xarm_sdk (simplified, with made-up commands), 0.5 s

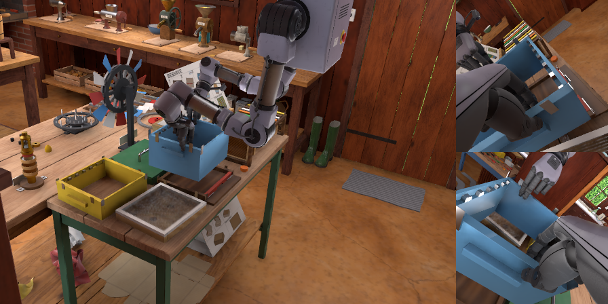R 461 -86 237, 0 15 -99, -1 99 15, 9, tips 15 35 124, 22 59 125, 5 59 126, -12 43 56, -28 40 51. L 370 149 238, 0 -2 -100, 0 100 -2, 9, tips 14 -34 124, 21 -58 126, 5 -58 125, -12 -43 55, -28 -40 51. Base. Camera -352 1389 962, 36 -81 -46, -90 -44 8
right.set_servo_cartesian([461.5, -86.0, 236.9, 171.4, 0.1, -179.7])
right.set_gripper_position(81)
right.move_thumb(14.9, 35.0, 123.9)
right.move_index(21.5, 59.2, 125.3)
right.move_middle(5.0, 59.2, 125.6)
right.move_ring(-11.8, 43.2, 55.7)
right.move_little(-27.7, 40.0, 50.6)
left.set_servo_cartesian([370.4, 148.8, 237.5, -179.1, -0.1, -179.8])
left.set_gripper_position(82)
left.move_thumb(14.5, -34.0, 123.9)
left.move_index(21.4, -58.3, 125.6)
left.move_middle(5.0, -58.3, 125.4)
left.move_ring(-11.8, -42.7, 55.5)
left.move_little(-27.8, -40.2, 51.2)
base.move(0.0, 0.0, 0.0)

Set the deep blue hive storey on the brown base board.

right.set_servo_cartesian([463.4, -84.5, 238.9, 171.4, 0.2, -179.8])
right.set_gripper_position(0)
right.move_thumb(19.9, 61.0, 112.9)
right.move_index(20.5, 44.2, 119.3)
right.move_middle(5.0, 44.2, 118.4)
right.move_ring(-11.6, 43.3, 55.6)
right.move_little(-27.4, 39.7, 51.2)
left.set_servo_cartesian([372.0, 150.5, 239.5, -179.1, 0.1, -179.8])
left.set_gripper_position(0)
left.move_thumb(18.4, -59.3, 113.8)
left.move_index(20.4, -44.4, 120.3)
left.move_middle(5.0, -44.6, 118.4)
left.move_ring(-11.6, -42.3, 55.7)
left.move_little(-27.5, -40.3, 51.1)
base.move(-22.9, -20.2, -1.8)
